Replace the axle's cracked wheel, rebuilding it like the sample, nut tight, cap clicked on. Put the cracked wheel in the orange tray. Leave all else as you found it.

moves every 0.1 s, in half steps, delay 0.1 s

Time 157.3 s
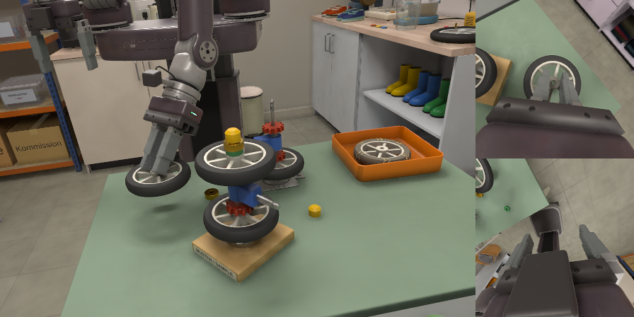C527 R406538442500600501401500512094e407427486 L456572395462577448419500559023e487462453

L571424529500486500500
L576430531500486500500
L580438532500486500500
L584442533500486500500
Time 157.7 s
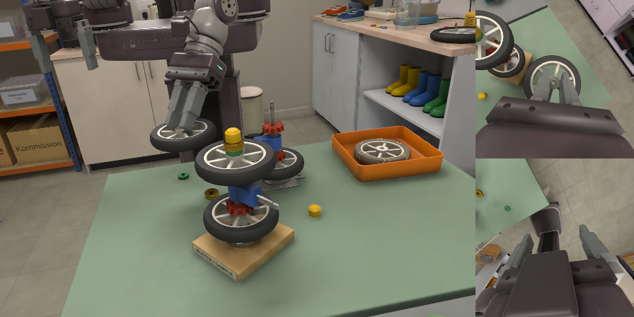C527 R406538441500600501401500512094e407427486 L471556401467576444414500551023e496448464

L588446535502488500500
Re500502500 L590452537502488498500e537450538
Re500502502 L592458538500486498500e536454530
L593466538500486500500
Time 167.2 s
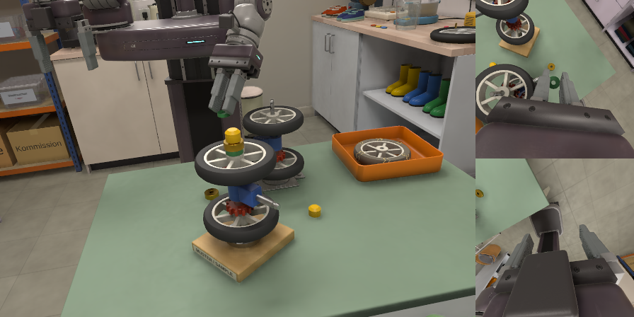C527 R406538442500600501401500512094e407428486 L489558420467576444413500550023e505446469

L584442482500478498500
L579454483500480500500
L571472486500484500500
L552494491500490498500
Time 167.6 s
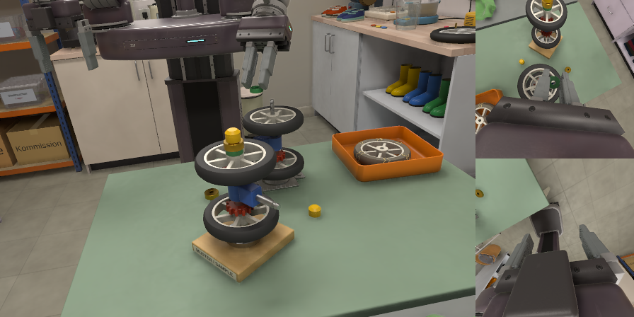C527 R406538442500600501401499512094e407428486 L505548417475577441407499538023e512438473

L527512494500494498500
L508520499500496500500
L502514500
L500508502
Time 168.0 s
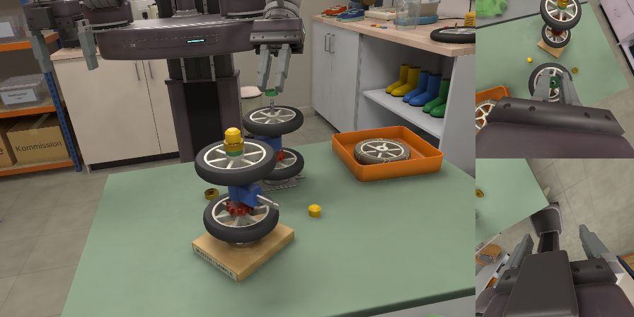C527 R406538441500600501401499512094e407428486 L509551416477577440406500535023e514441471

hold
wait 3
L500500502
L500504502
L500508502
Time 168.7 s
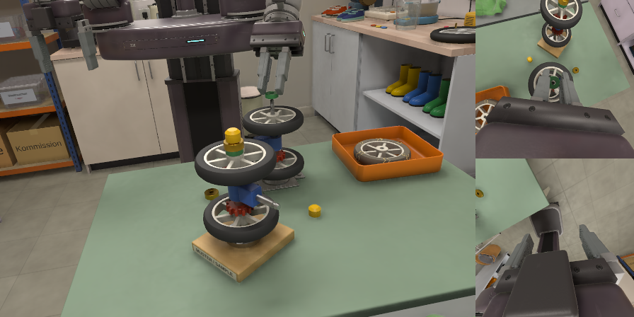C527 R406538442499600501401499512094e407428486 L509552416477577440406500535023e514442470

L500510502
L500508500
L500506500
L500504502
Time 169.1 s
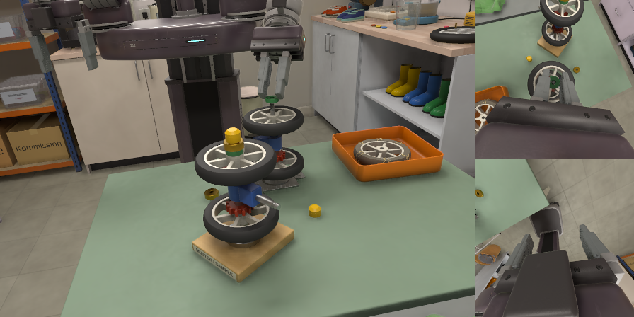C527 R406538441499600501401499512094e407428486 L509555416477577440406500535023e515443469

hold
hold
L500520502
L500540502
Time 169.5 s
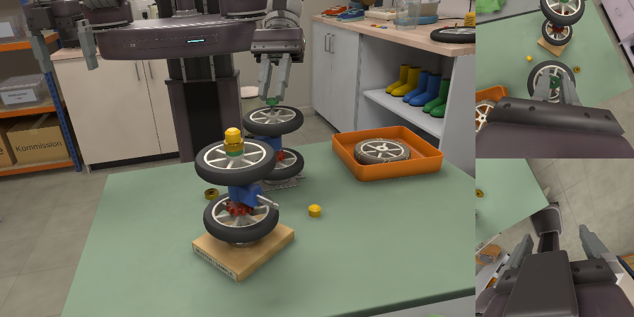C527 R406538442500600501401499512094e407428486 L509555416477577440406500535023e515445467

L500530502
hold
hold
L500500502500498500521
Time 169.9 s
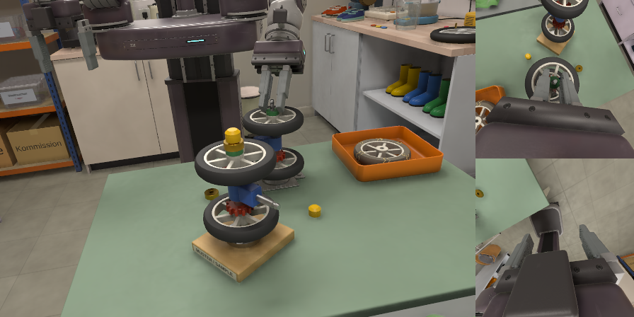C527 R406538442500600501401499512094e407428486 L509560416477576440406500535023e516449465

L500498502
L500494502
L500492502
L498486502
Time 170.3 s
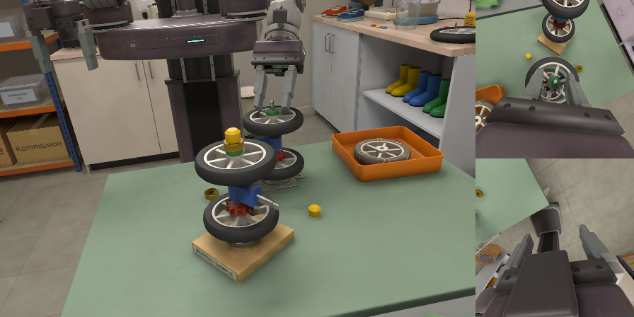C527 R406538441499600501401499512094e407428486 L509560416478576439406500534044e516448466

L496478501502502498500
L482474497507510497500
L465476493511516496500
L447486486515522494500
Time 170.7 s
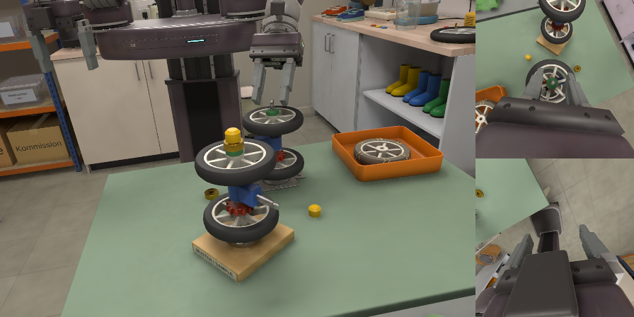C527 R406538442499600501401499512094e407428486 L506556415476579443408500538044e512443467

L438500483517528492500
L440510483518530490500
L443516486516530488500
L447520486516530488500
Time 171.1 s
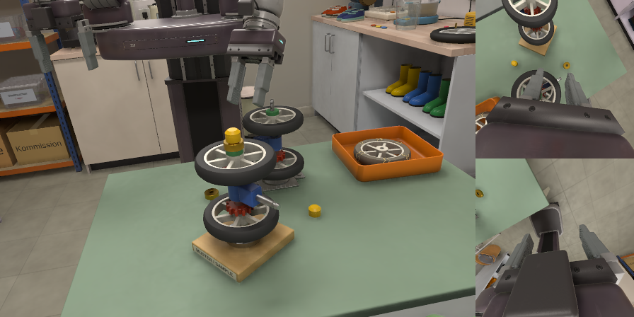C527 R406538441499600501401499512094e407428486 L494556411472587459418500557044e506441459

L451524489516530488500
L455530491516530486500
L461534492514528486500
L467540491512528486500
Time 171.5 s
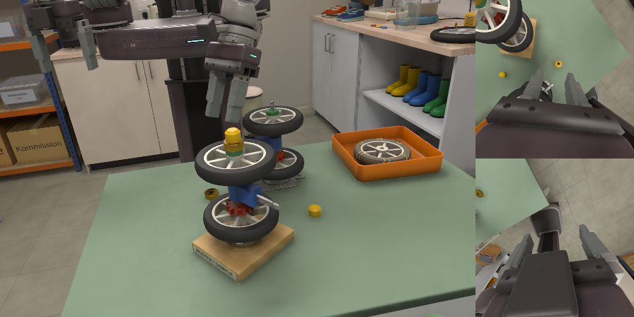C527 R406538441499600501401499512094e407428486 L483563409475594477432500574044e498445447

L473544494511528483500
L476548497511530483500
L482550497511530483500
L490556499509528481500
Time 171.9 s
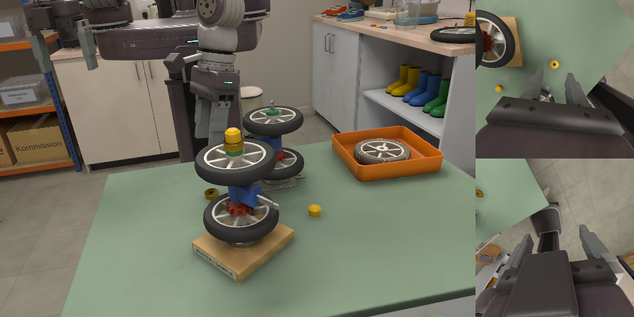C527 R406538441499600501401499512094e407428486 L477574407483598491450499587044e490453437

L494558499507528481500
L496556499505526482500
L500548502504522484500
L501540504504516488500
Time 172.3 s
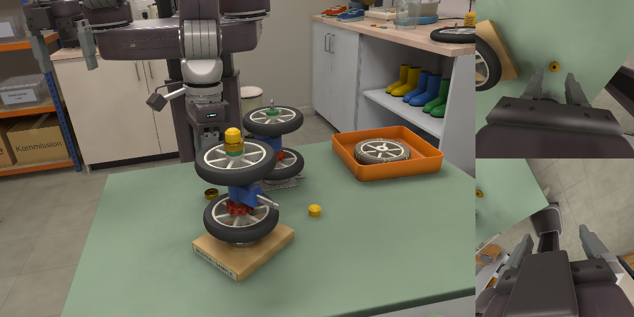C527 R406538441499600501401499512094e407428486 L476586406495600499469500595044e484465431

L502530502501512492500
L502522502
L502514502
hold
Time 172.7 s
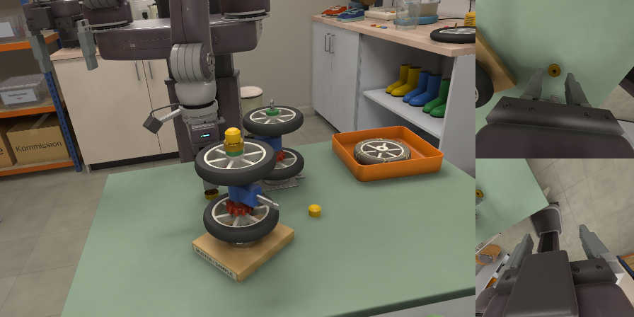C527 R406538441500600501401499512094e407428486 L476593407500600500476500597044e482470430

hold
hold
L500510502
L500522502
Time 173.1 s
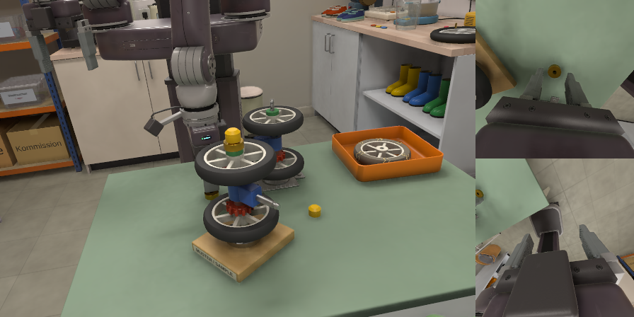C527 R406538442500600501401499512094e407428486 L476594407500600500476500597044e482471429

L502524502
L502520500
L500516500
L500510502
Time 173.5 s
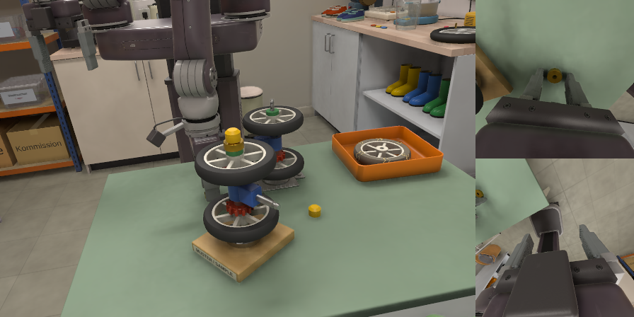C527 R406538441500600501401499512094e407428486 L476599407500600500476500597044e482475428

hold
hold
hold
L500498500500500500466
hold
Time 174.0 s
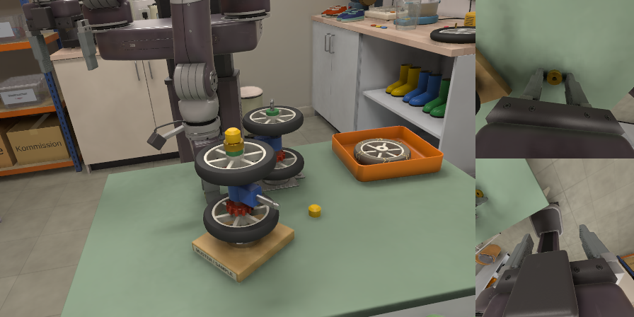C527 R406538441500600501401499512094e407428486 L476600407500600500476500597043e482476428

hold
hold
L502492502
L502480502
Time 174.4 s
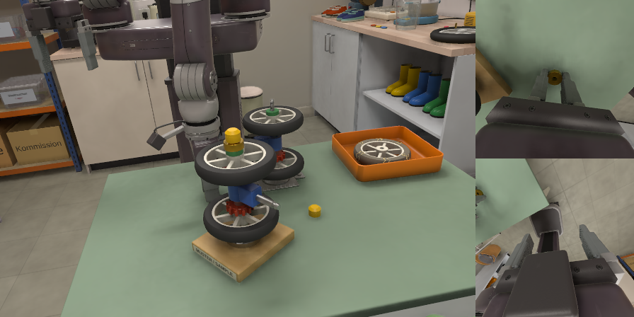C527 R406538441500600501401499512094e407428486 L476599407500600500476500597028e482475428

L500456502500492500500
L500426502500476500500
L503404505500462500500
L509394505500454500500
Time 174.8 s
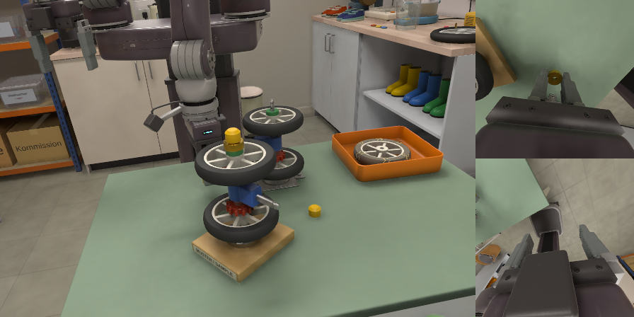C527 R406538441500600501401499512094e407428486 L477585407500600499461500592028e483463433

L519394509502450500500
L531396513502446500500
L544402517502444498500
L559412523502442498500
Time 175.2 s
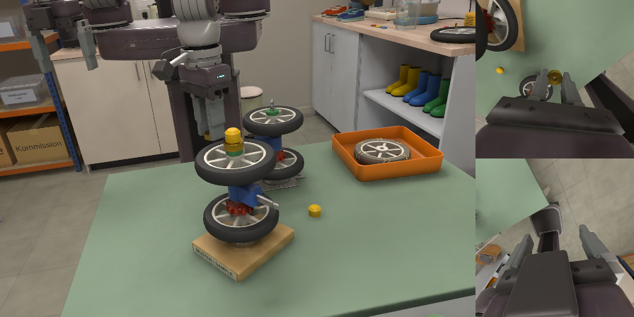C527 R406538441500600501401500512094e407428486 L483563409500600499428500569028e490445444

L573428527502444500500
L586444531500446500500
L590464533500452498500
L582486530502460498500
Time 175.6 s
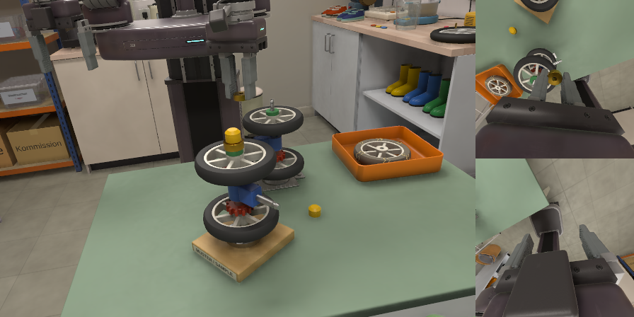C527 R406538442500600501401500512094e407428486 L500551415499600499407500536028e501435454

L565502524502470498500
L540512514500482498500
L519516509500490498500
L505512505
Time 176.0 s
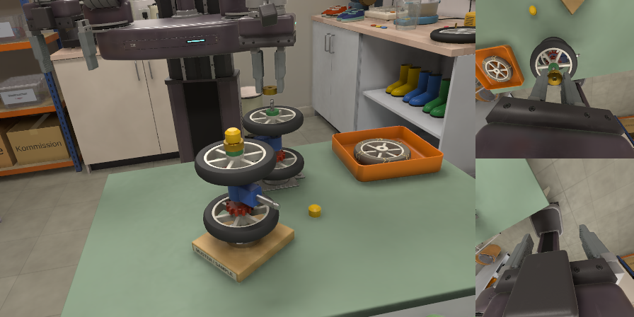C527 R406538441500600501401499512094e407428486 L510553418500600500402500521028e506435454

L500506502
L500502502
hold
hold
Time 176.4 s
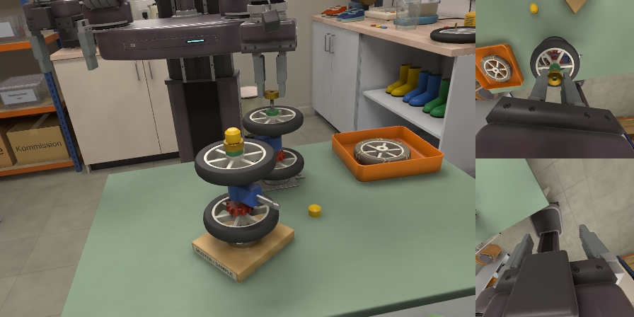C527 R406538441499600501401499512094e407428486 L510554418500600500402500520028e506436453

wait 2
L498500502
L498504502
L500508502
L500508502
L500508502
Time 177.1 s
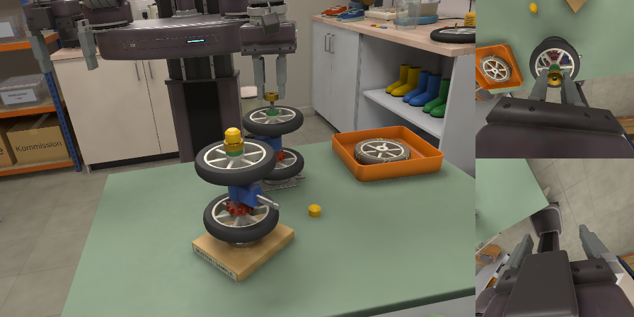C527 R406538441500600501401499512094e407428486 L510556418500600500402500520028e506437452

L500508502
L500508502
L500508502
L500508502
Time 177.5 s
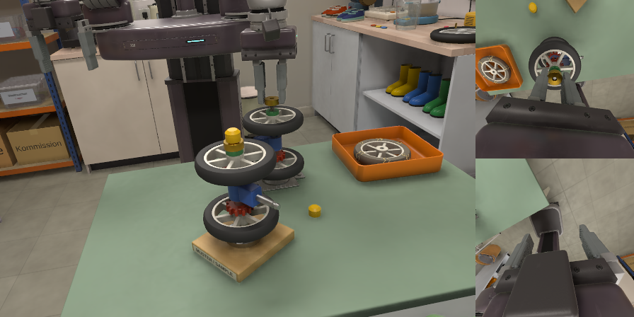C527 R406538441499600501401499512094e407428486 L510558418500600500402500520028e506438450

L500508502
L499508504
L500498502
hold
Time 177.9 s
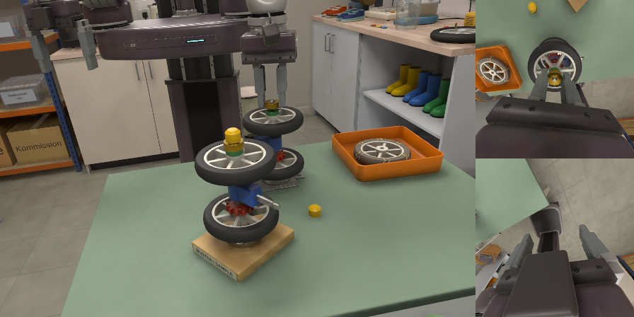C527 R406538442500600501401499512094e407428486 L510559418500600500402500521028e506439449

hold
hold
hold
hold
L499500504500544500500
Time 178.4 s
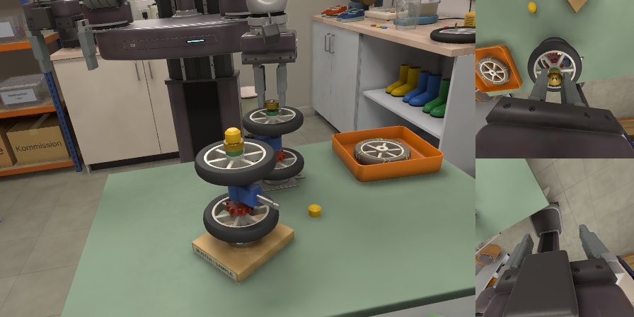C527 R406538441500600501401499512094e407428486 L510559418500600500402500521028e506439449

L499500504500588500500
L499500504500604500500
L499500504500606500500
L500500502500608500500
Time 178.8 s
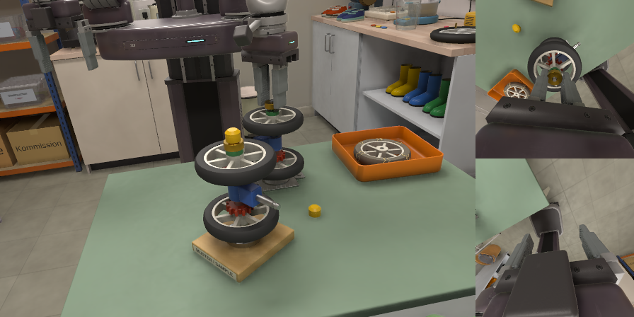C527 R406538441500600501401499512094e407428486 L510559418500600500441500581028e506439449

L502500502500606500500
L502500502500606500500
L502500502500606498500
L502500502500606498500
